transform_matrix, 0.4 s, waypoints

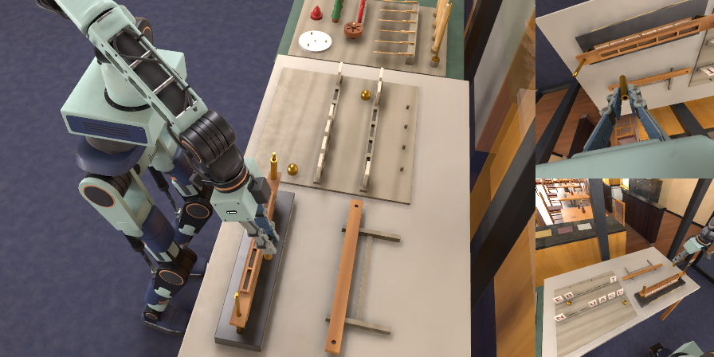R 439 -365 245, 34 1 -94, -2 100 0, 15. Base. Camera 565 -934 1145, -14 62 -77, 98 22 0
matrix: -0.939 -0.021 0.343 0.439 -0.018 1.000 0.011 -0.365 -0.343 0.004 -0.939 0.245; gripper: 0.015
base: 0.000 0.000 0.000

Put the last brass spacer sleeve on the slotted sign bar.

matrix: -0.939 -0.016 0.342 0.401 -0.016 1.000 0.004 -0.462 -0.342 -0.002 -0.940 0.261; gripper: 0.000
